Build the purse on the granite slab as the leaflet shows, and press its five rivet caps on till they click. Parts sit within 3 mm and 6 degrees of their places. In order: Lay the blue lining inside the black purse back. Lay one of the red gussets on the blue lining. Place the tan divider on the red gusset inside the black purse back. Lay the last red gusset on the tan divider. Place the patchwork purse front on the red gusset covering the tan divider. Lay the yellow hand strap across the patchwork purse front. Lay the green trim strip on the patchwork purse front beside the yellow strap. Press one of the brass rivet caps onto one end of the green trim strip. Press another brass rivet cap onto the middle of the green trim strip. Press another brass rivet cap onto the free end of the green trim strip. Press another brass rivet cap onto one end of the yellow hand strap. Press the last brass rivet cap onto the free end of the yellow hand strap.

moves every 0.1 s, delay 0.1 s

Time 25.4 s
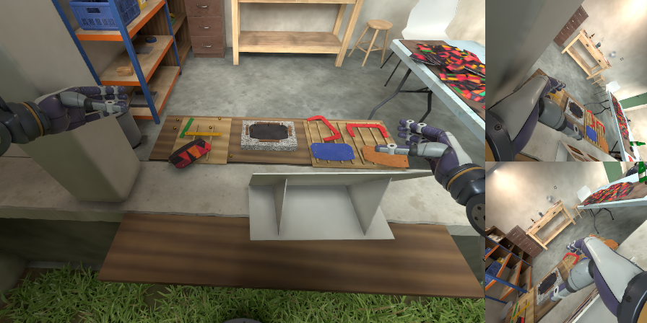C549 R581579341436530571574501567096t515488623i521606624m504606625r487607622l472604602e603620228 L433564351590522538543476413096t515512623i521394624m504394625r487393622l472396602e382607256 E502549

hold
L502499500498500500500
L506498501496500500500
L513496501492501501500
L519495502489501502500
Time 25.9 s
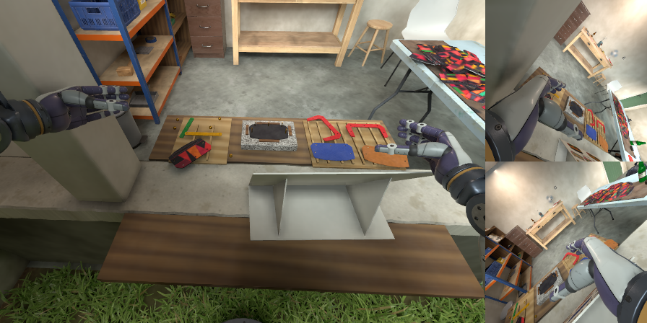C549 R581579341436530571574501567096t515488623i521606624m504606625r487607622l472604602e603620228 L435564351590523538543473414096t515512623i521394624m504394625r487393622l472396602e381606257 E502549

L523492502485501502500
L526492503483501502500
L528492503481502502500
L529492503481502502500
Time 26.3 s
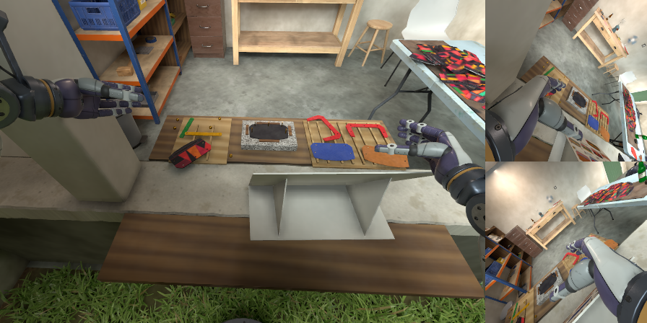C549 R581579341436530571574501567096t515488623i521606624m504606625r487607622l472604602e603620228 L444561352590533530543457421096t515512623i521394624m504394625r487393622l472396602e378597268 E502549

L527492502482502503500
L524492501485501503500
L517494501489501502500
L511496501493501501500
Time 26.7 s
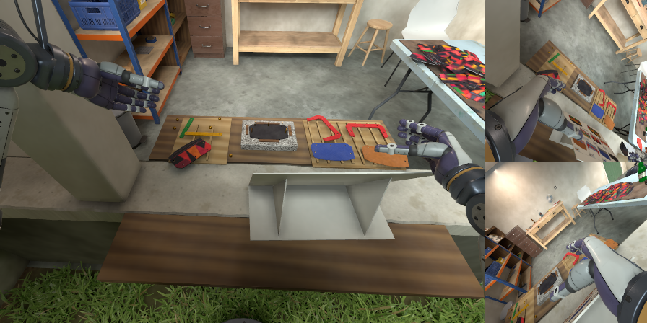C549 R581579341436530571574501567096t515488623i521606624m504606625r487607622l472604602e603620228 L454559352589541520543441432096t515512623i521394624m504394625r487393622l472396602e381586285 E502549

L506499501496501500500
L503500501497500500500
L502500500
hold
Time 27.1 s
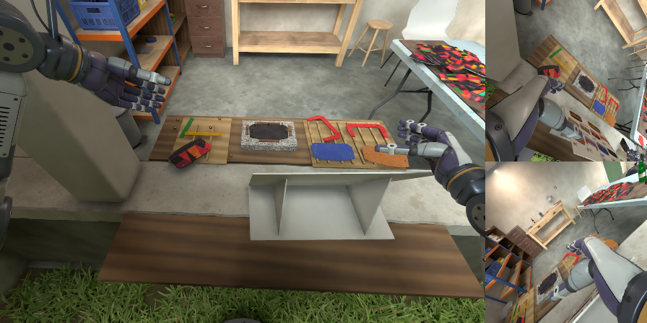C549 R581579341436530571574501567096t515488623i521606624m504606625r487607622l472604602e603620228 L456558353589543517543437435096t515512623i521394624m504394625r487393622l472396602e384584290 E502549

hold
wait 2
Lr500503501
Li501500500m501500500r500525500l501510505
Li502500500m502500500r501555484l504540505
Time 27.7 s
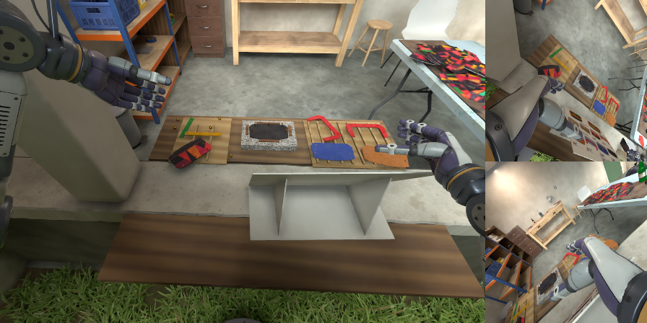C549 R581579341436530571574501567096t515488623i521606624m504606625r487607622l472604602e603620228 L457558353589543517543437435096t515512623i521394624m504394625r487395622l472396602e384584291 E502549

Lr502560458l507562484
Li502500500r502539446l506553457
Lr501514461l503526456
Ll500503472
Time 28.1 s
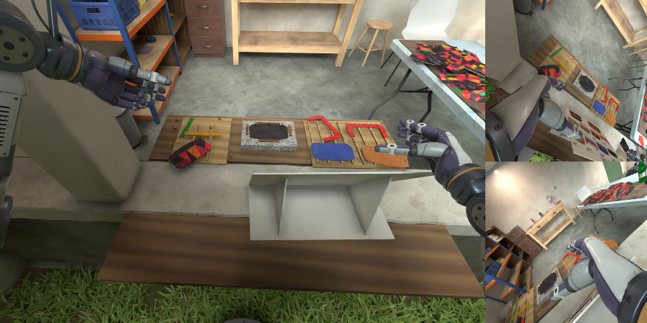C549 R581579341436530571574501567096t515488623i521606624m504606625r487607622l472604602e603620228 L457558353589543517543437435096t515512623i523395624m506394625r489460576l479462578e384584291 E502549

Lr501500495l500500492
Ll501500498e498498499
Ll501500498e487487493
Le477475487
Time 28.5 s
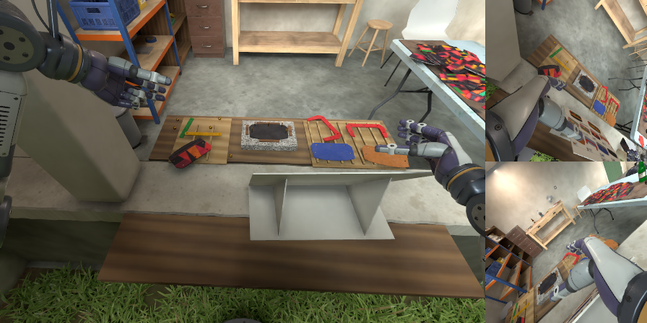C549 R581579341436530571574501567096t515488623i521606624m504606625r487607622l472604602e603620228 L457558353589543517543437435096t515512623i524395624m506394625r490460566l479462562e384584290 E502549

Le473467484
Le475466484
Le479467485
Le483468486
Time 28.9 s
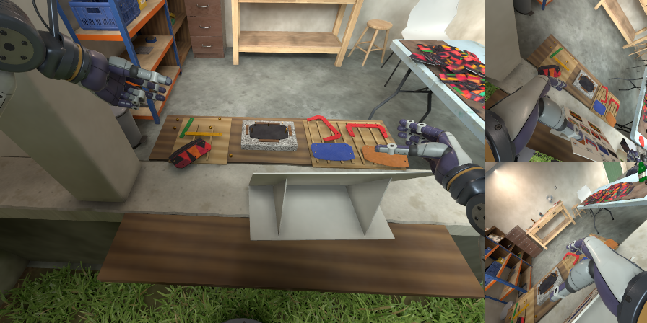C549 R581579341436530571574501567096t515488623i521606624m504606625r487607622l472604602e603620228 L457558353589543517543437435096t515512623i524395624m506394625r491460566l479461560e375573285 E502549

L500499500500501500500e486470488
Le488471488
L499500500e490474489
Le492475490
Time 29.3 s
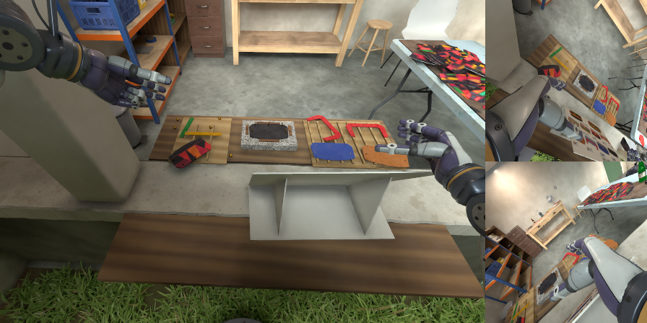C549 R581579341436530571574501567096t515488623i521606624m504606625r487607622l472604602e603621228 L457558353589543517543437435096t515512623i524395624m506394625r491460566l479461560e369561280 E502549

Le493478491
Le494478492
hold
hold
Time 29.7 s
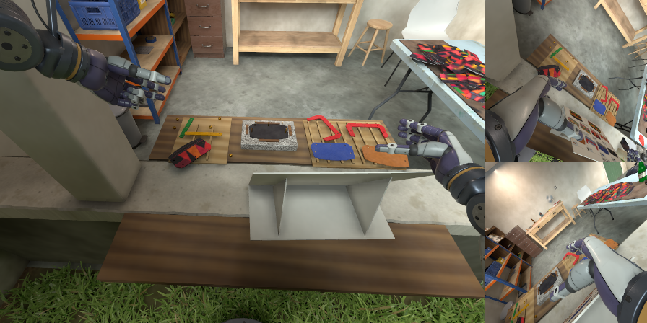C549 R581579341436530571574501567096t515488623i521606624m504606625r487607622l472604602e603621228 L456558353589543517543437435096t515512623i524395624m506394625r491460566l479461560e366552277 E502549

hold
hold
hold
R500495500e500496500 L500495500e499492499
R500487500e500488500 L500487500e499484499
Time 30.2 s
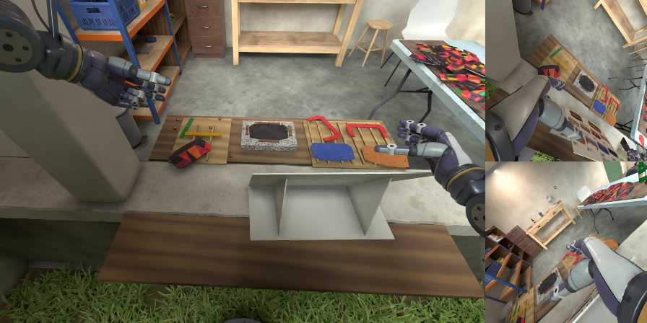C549 R581580341436530571574501567096t515488623i521606624m504606625r487607622l472604602e603620228 L456558353589543517543437435096t515512623i524395624m506394625r491460566l479461560e366551276 E502549

R500479500e500480500 L500479500e500477499
R500478500e500477499 L500478500e500477500
R500481500e500480499 L500481500e500480500
R500489500e500488499 L500489500e500488500
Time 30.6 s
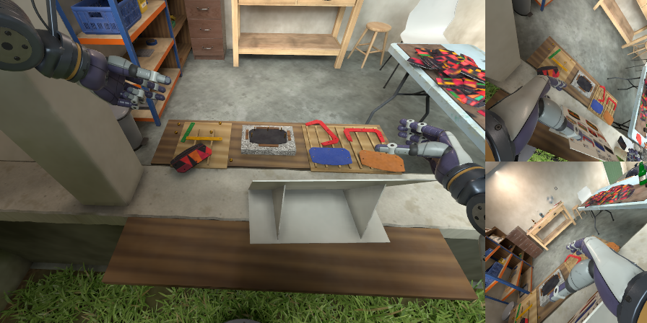C549 R581579341436530571574501567096t515488623i521606624m504606625r487607622l472604602e603621228 L456558353589543517543437435096t515512623i524395624m506394625r491460566l479461560e366551276 E502549

hold
hold
hold
B500498497
B500494489
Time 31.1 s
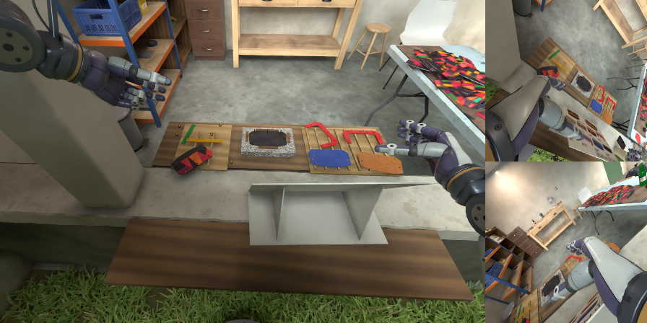C549 R581579341436530571574501567096t515488623i521606624m504606625r487607622l472604602e603620228 L457558353589543517543437435096t515512623i524395624m506394625r491460566l479461560e366550276 E502549

B500487478
B500481466
B501474456
B502469447
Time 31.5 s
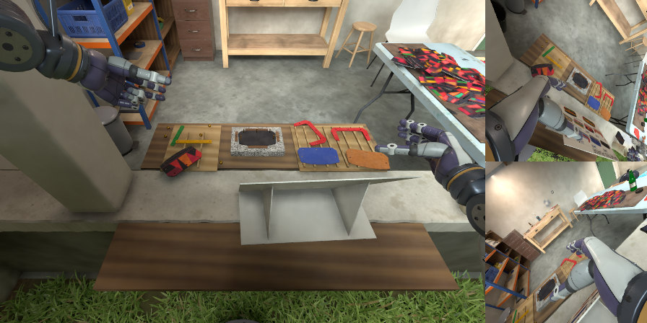C549 R581579341436530571574501567096t515488623i521606624m504606625r487607622l472604602e604620228 L457558353589543517542437435096t515512623i524395624m506394625r491460566l479461560e367550276 E502549

B503464440
B505459432
B508455426
B511453422
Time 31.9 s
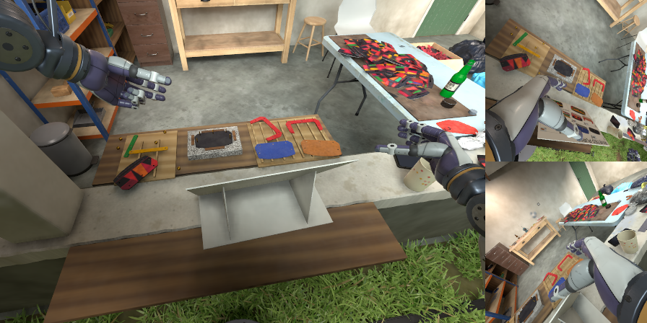C549 R581579341436530571574501567096t515488623i521606624m504606625r487607622l472604602e604620228 L457558353589543517542437435096t515512623i524395624m506394625r491460566l479461560e367550276 E502549

B514451418
B518450416
B521452417
B523454418
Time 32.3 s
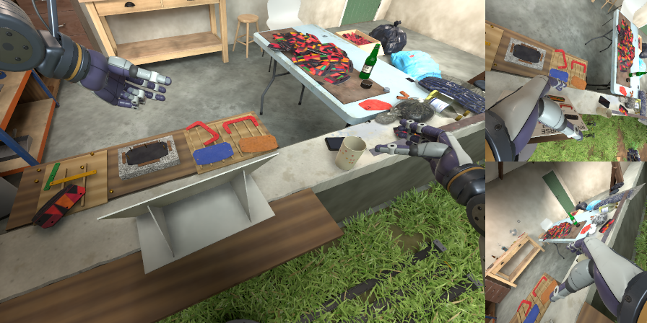C549 R581579341436530571574501567096t515488623i521606624m504606625r487607622l472604602e603620228 L457558353589543516542437435096t515512623i524395624m506394625r491460566l479461560e366550276 E502549

B524457421
B525461425
B526466430
B525471436
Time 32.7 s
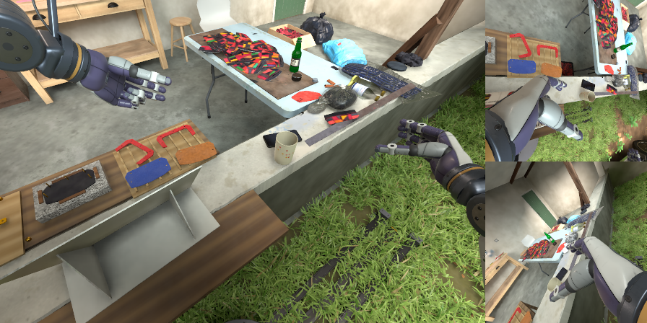C549 R581579341436530571574501567096t515488623i521606624m504606625r487607622l472604602e603620228 L456558353589543516543437435096t515512623i524395624m506394625r491460566l479461560e366550276 E502549

B522476445
B518481454
B515486464
B512490473
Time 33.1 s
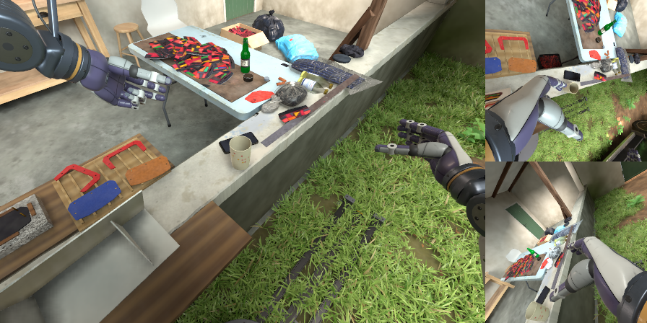C549 R581580340436530571574501567096t515488623i521606624m504606625r487607622l472604602e603620227 L456558353589543516543437435096t515512623i524395624m506394625r491460566l479461560e366550275 E502549

B507495485
hold
hold
hold
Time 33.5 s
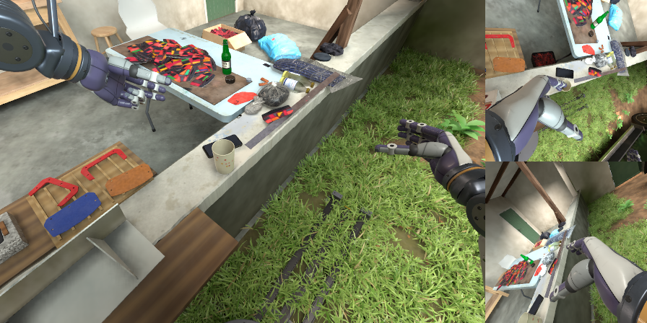C549 R581580341436530571574501567096t515488623i521606624m504606625r487607622l472604602e603620227 L456558353589543517543437435096t515512623i524395624m506394625r491460566l479461560e366550275 E502549

hold
hold
hold
hold
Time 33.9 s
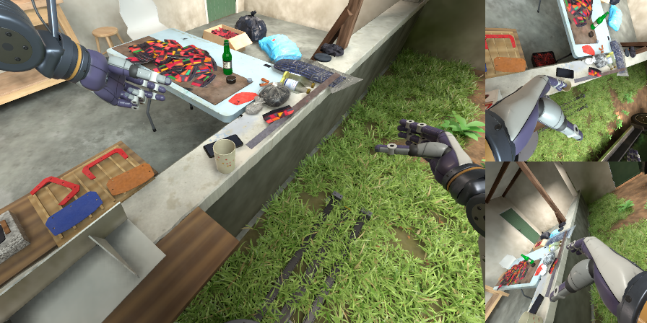C549 R581579341436530571574501567096t515488623i521606624m504606625r487607622l472604602e603620228 L456558353589543517543437435096t515512623i524395624m506394625r491460566l479461560e366550276 E502549

hold
E505499
E523497
E554493
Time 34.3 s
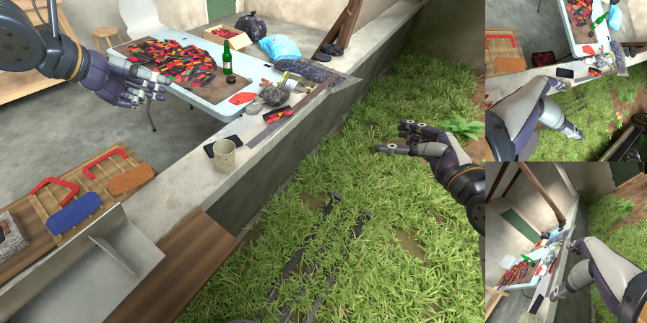C549 R581579340436530571575501567096t515488623i521606624m504606625r487607622l472604602e603620228 L457558353589543516542437435096t515512623i524395624m506394625r491460566l479461560e366550276 E503549

E589489
E619485
E639482
E645481
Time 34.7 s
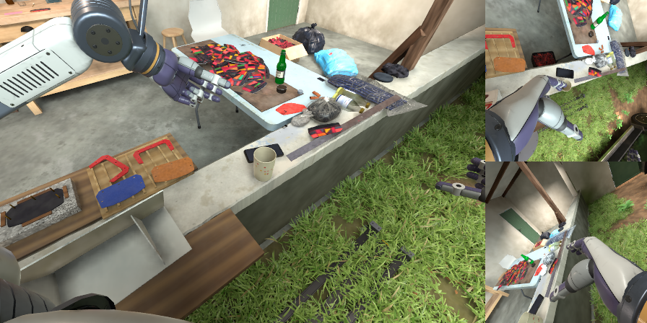C547 R609580311460530587591501542096t515488623i521606624m504606625r487607622l472604602e597621197 L494559359590543490521437425096t515512623i524395624m506394625r491460566l479461560e385550313 E520547

E637482
E616485
E584489
hold
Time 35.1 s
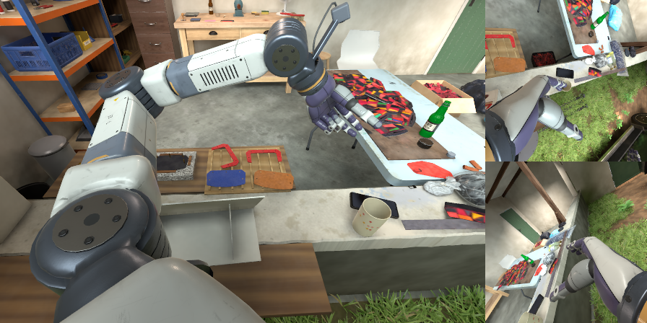C543 R635581236514530595599501485096t515488623i521606624m504606625r487607622l472604602e562622147 L565560340569543442477437426096t515512623i524395624m506394625r491460566l479461560e448552361 E553543

hold
hold
hold
hold
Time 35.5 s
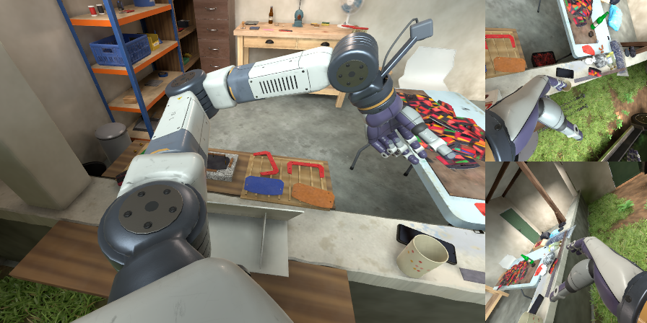C541 R634582214529530591595501469096t515488623i521606624m504606625r487607622l472604602e547623138 L582561327559543431465437431096t515512623i524395624m506394625r491460566l479461560e470552367 E562541

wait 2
L494500506502500502500
L488500514505500504500
L479502525509500506500
L472506533512501509500
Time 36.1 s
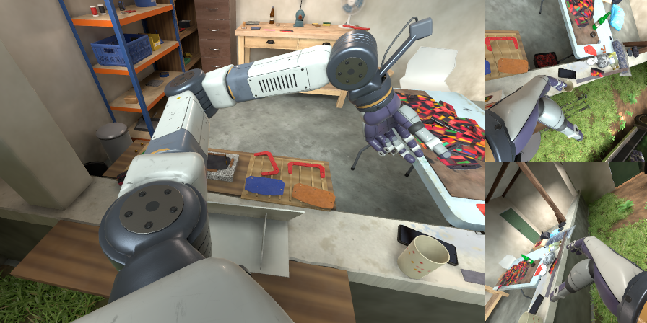C541 R634582213529530591595501469096t515488623i521606624m504606625r487607622l472604602e547623138 L580561329558546433466438429096t515512623i524395624m506394625r491460566l479461560e469552367 E562541

L466511539514501511500
L464516541515501511500
L465522540515501511500
L466527539515501512500
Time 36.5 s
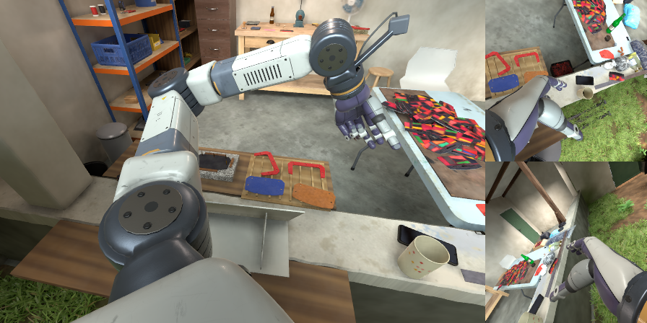C541 R634582213529530591595501469096t515488623i521606624m504606625r487607622l472604602e547623138 L568565344550564442473448419096t515512623i524395624m506394625r491460566l479461560e460551366 E562541

L468532537514501511500
L469535536514501511500
L471538533513501510500
L472539532513501510500
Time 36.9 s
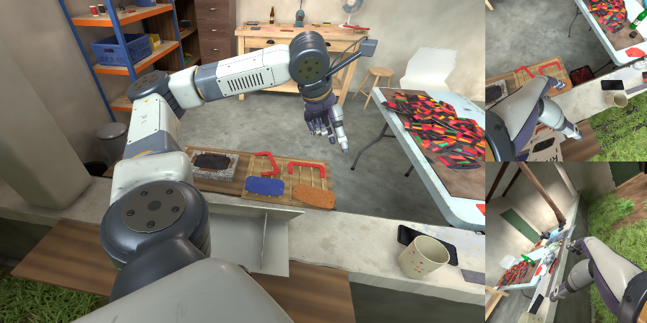C541 R634582213529530591595501469096t515488623i521606624m504606625r487607622l472604602e547623138 L554578359538581455478460411096t515512623i524395624m506394625r491460566l479461560e450552363 E562541

L473542531512501509500
L474543530511501509500
L475545529511500508500
L476546528511500508500
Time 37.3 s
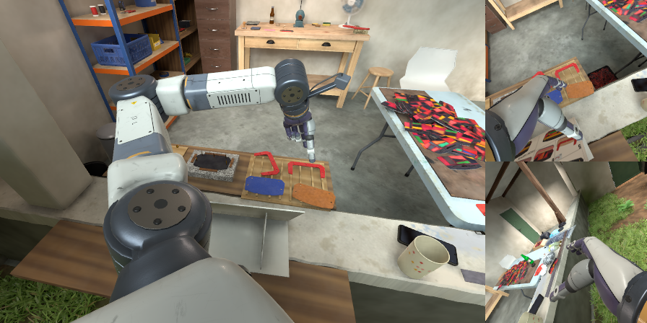C541 R634582213529530591595501469096t515488623i521606624m504606625r487607622l472604602e547623138 L543594372527591468481472406096t515512623i524395624m506394625r491460566l479461560e442552360 E562541

L476548527510501508500
L477549526510501508500
L478550525510501508500
L479550524509500507500
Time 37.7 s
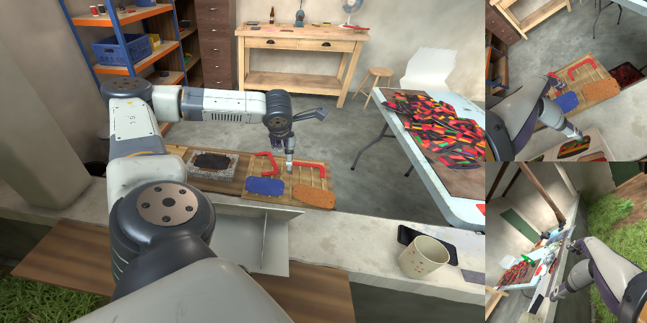C541 R634582213529530591595501469096t515488623i521606624m504606625r487607622l472604602e547623138 L533613383516597480482483403096t515512623i524395624m506394625r491460566l479461560e438552358 E562541

L479551524509500507500
L480551522509501507500
L483548520508501506500
L485543518507500505500
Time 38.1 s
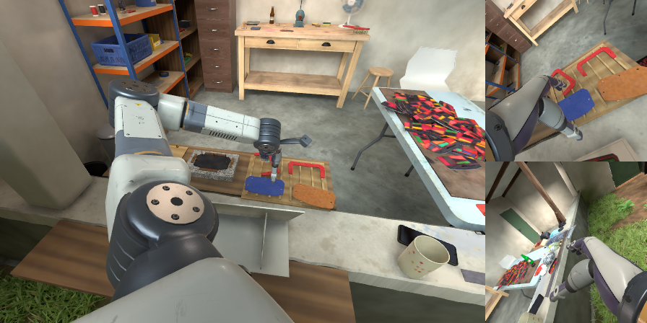C541 R634582213529530591595501469096t515488623i521606624m504606625r487607622l472604602e547623138 L525633392506599492483493402096t515512623i524395624m506394625r491460566l479461560e440554359 E562541

L489531513505500504500
L493520508
L497509504502500501500
hold
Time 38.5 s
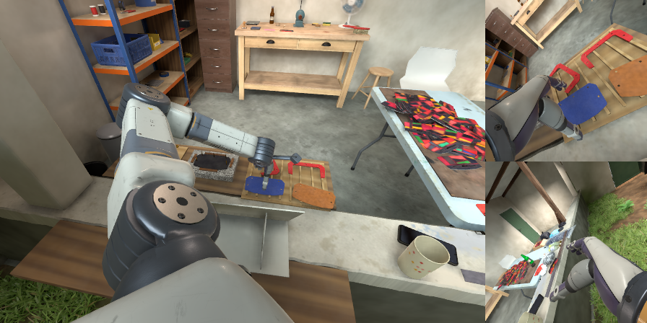C541 R634582213529530591595501469096t515488623i521606624m504606625r487607622l472604602e547623138 L520646398500600499482499402096t515512623i524395624m506394625r491460566l479461560e443557360 E562541

L499501500
hold
hold
hold
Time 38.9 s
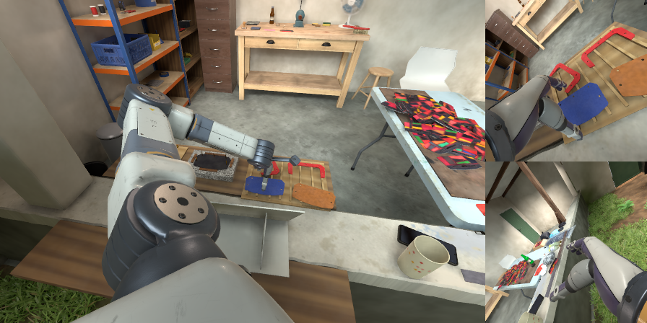C541 R634582213529530591595501469096t515488623i521606624m504606625r487607622l472604602e547623138 L519647399500600500482500402096t515512623i524395624m506394625r491460566l479461560e443557360 E562541

hold
L501507501
L502514501
L503521501
L504523501
L502521501
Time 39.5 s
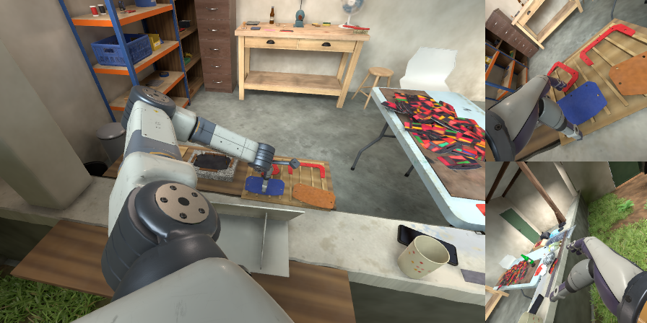C541 R634582213529530591595501469096t515488623i521606624m504606625r487607622l472604602e547623138 L520651399500600500482500402096t515512623i524395624m506394625r491460566l479461560e446559361 E562541

L502517500
L501512500
L500510500
L499506498
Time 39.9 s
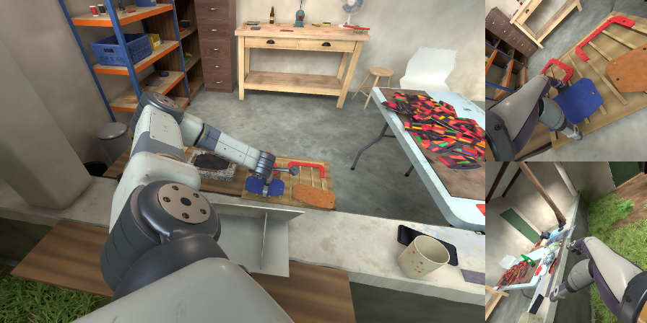C541 R634582213529530591595501469096t515488623i521606624m504606625r487607622l472604602e547623138 L521659399500600500482500402096t515512623i524395624m506394625r491460566l479461560e449563362 E562541

L499502495
L499500493
L499500494
L499500496
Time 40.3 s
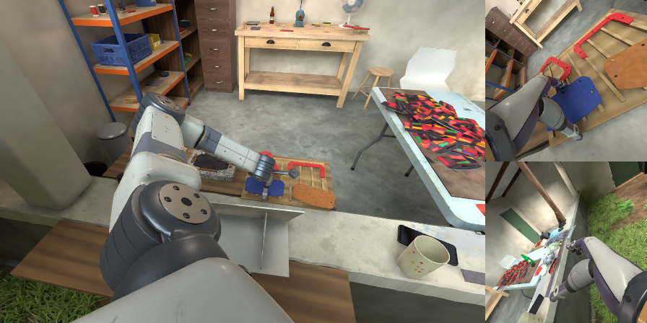C541 R634582213529530591595501469096t515488623i521606624m504606625r487607622l472604602e547623138 L520660398500600500482500402096t515512623i524395624m506393625r491460566l479461560e449563362 E562541

L499500499
L498500502
L498500504m501500500
L498500504
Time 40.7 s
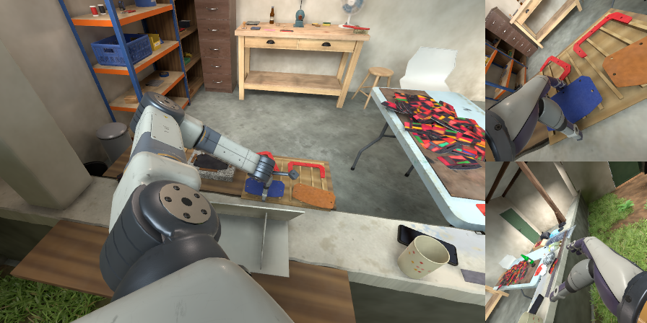C541 R634582213529530591595501469096t515488623i521606624m504606625r487607622l472604602e547623138 L520660397500600500482500402096t515512623i524395624m506393625r491460566l479461560e449563362 E562541

L499500503
hold
Lm499500500
hold
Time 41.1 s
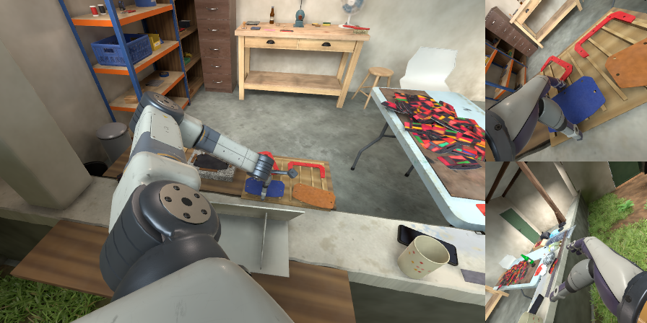C541 R634582213529530591595501469096t515488623i521606624m504606625r487607622l472604602e547623138 L519660398500600500483500402096t515512623i524395624m506394625r491460566l479461560e448563362 E562541

hold
L501502501
L501504501
L502506501
L501505501
L501503501
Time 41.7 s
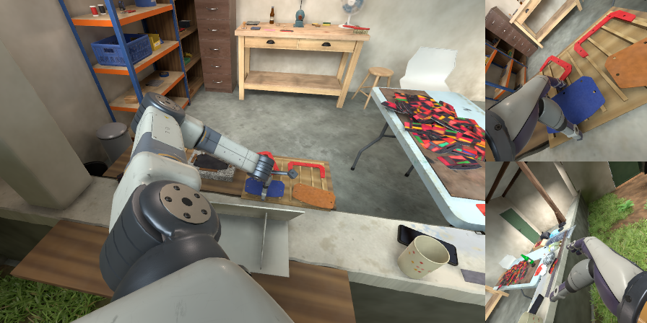C541 R634582213529530591595501469096t515488623i521606624m504606625r487607622l472604602e547623138 L520661398500600500482500402096t515512623i524395624m506394625r491460566l479461560e449563362 E562541

hold
hold
Lt500490501i500508501m501510500
hold
Li500507501m500505500
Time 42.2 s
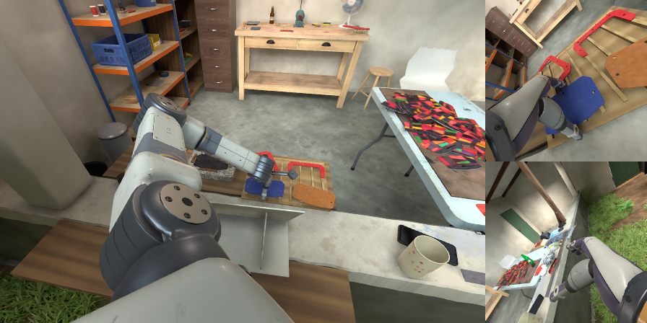C541 R634582213529530591595501469096t515488623i521606624m504606625r487607622l472604602e547623138 L520662399500600500482500402096t515510624i524396625m506395625r491460566l479461560e450564362 E562541

Lt500499500i500501500
Lt500494502i500503501m500502501l500500499
Lt500490502i499505501m500504500r500500497l501500497
hold
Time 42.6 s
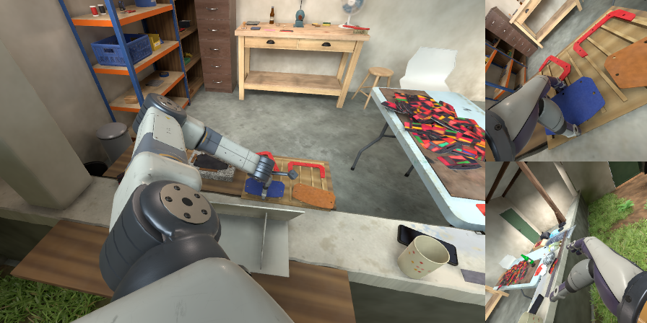C541 R634582213529530591595501469096t515488623i521606624m504606625r487607622l472604602e547623138 L520662399500600500482500402090t515505624i524401625m506400625r491460566l479461560e450564362 E562541

Lm500505500
Li500505501r500500497l501500497
hold
Lr499500497
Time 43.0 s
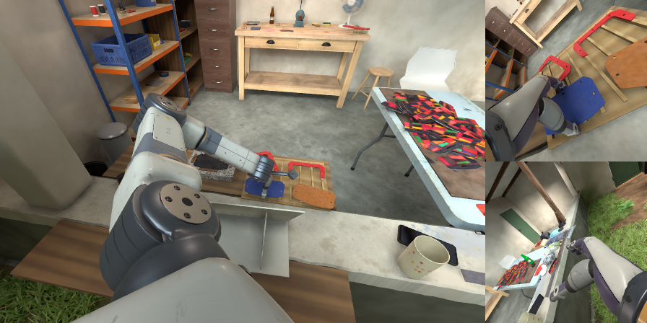C541 R634582213529530591595501469096t515488623i521606624m504606625r487607622l472604602e547623138 L520662399500600500482500402088t515504625i524401625m506401625r491460562l480461556e450564362 E562541

L500499500r499500497l500500498
L500492500
L498483501
L491475506t501491501r500499498l500499498
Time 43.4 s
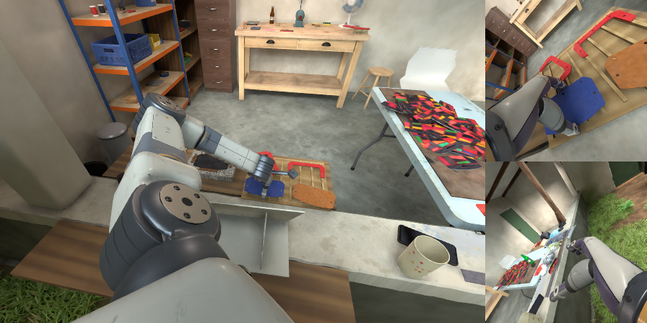C541 R634582213529530591595501469096t515488623i521606624m504606625r487607622l472604602e547623138 L520660399500600500483500402088t515504625i524401625m507401625r490460559l479461554e449564362 E562541

L481472512
L467475521
L456480527
L450485531r500499499l500499499
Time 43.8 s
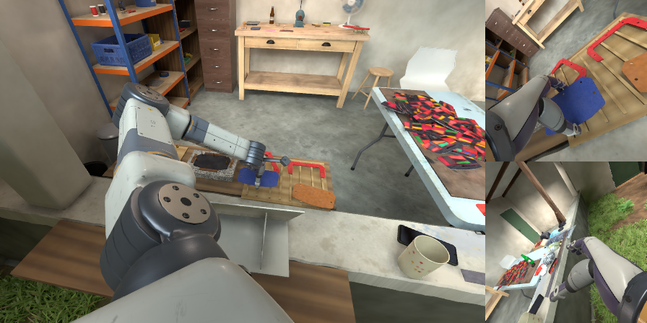C541 R634582213529530591595501469096t515488623i521606624m504606625r487607622l472604602e547623138 L511650404500600500482500402088t515504624i524401625m507401625r490459557l479460552e442557360 E562541

L449486532
L449489532
L448491532t500491501r500498499l500499499
L448494532e487489491
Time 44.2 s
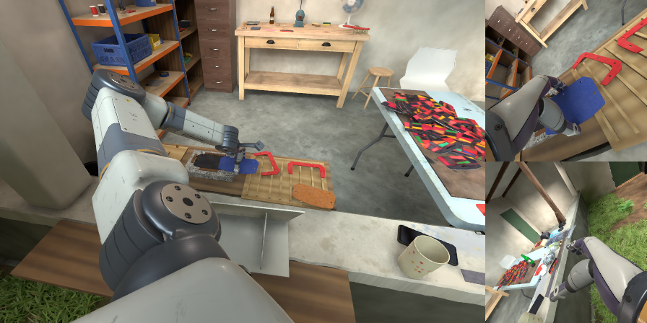C541 R634582213529530591595501469096t515488623i521606624m504606625r487607622l472604602e547623138 L491646416500600500482500402088t516504624i524401625m507401625r490459556l478459551e433548355 E562541

L448496532e489493492
L452500530e496496497
L458502527e500499500
L469504520e503498501
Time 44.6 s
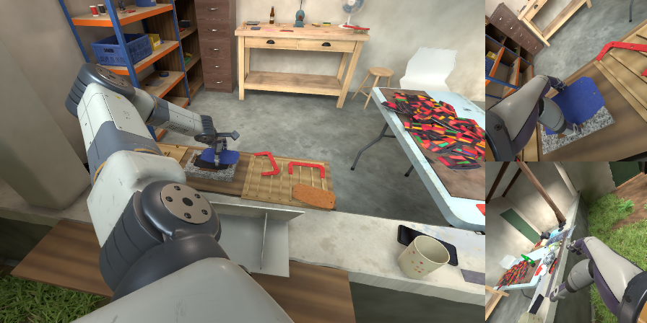C541 R634582213529530591595501469096t515488623i521606624m504606625r487607622l472604602e547623138 L472645428500600500482500402088t515504624i524401625m507401625r490457556l478458550e429545352 E562541

L481503512e503500502
L490501506e502499501
L496500503e500501500
hold
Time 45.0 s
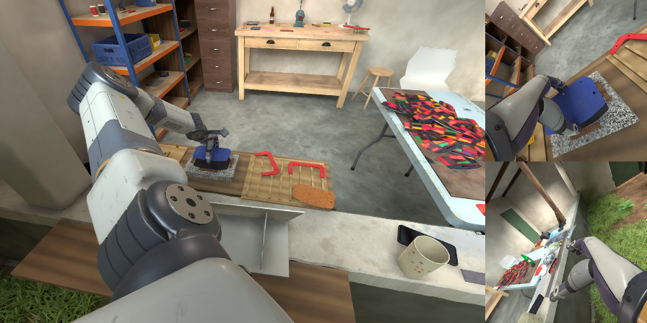C541 R634582213529530591595501469096t515488623i521606624m504606625r487607622l472604602e547623138 L464645433500600500482500402088t515504624i524401625m507401625r490457556l478458550e430545353 E562541

hold
L500500500
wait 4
L500505499
L499510499
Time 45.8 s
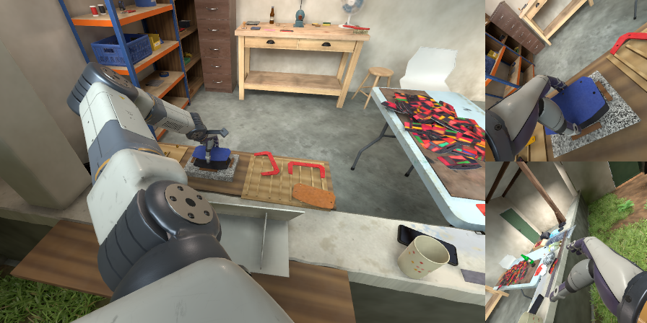C541 R634582213529530591595501469096t515488623i521606624m504606625r487607622l472604602e547623138 L464646433500600500482500402088t515504624i524401625m507401625r490457556l478458550e430545353 E562541

L499514499
L499513499
L499510500501500500500
L500508500
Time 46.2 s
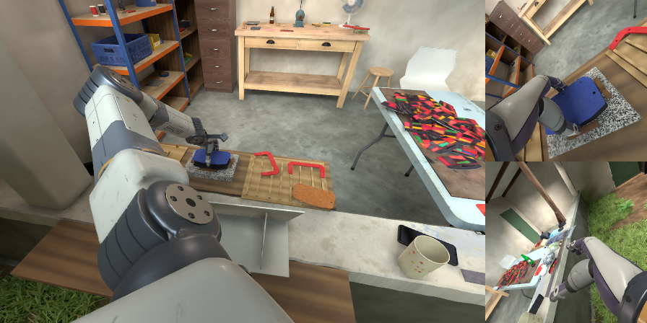C541 R634582213529530591595501469096t515488623i521606624m504606625r487607622l472604602e547623138 L464650432500600500483500402088t515504624i524401625m507401625r490457556l478458550e431547354 E562541

L500507500
L500507500
L500505500
L500504500
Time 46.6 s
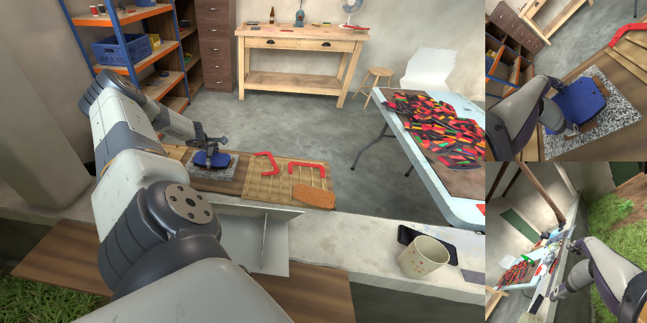C541 R634582213529530591595501469096t515488623i521606624m504606625r487607622l472604602e547623138 L464653432500600501482501402088t515504624i524401625m507401625r490457556l478458550e432549355 E562541

L500503500t499491501
hold
L500501500
L500501500
